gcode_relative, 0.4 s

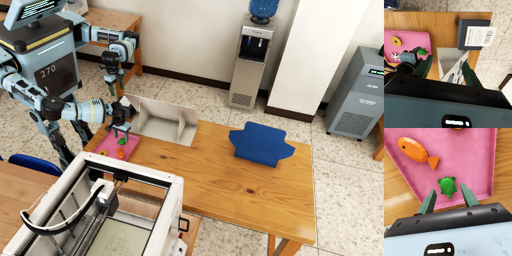R 508 -14 42, -1 -2 -100, -99 -13 1, 59. L 394 129 246, 8 -1 -100, 0 100 -1, 70. Base. Camera 1346 -840 1219, -31 65 -69, 88 47 6

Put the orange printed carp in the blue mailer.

T1 G91 G1 X-0.4 Y-0.5 Z-20.7
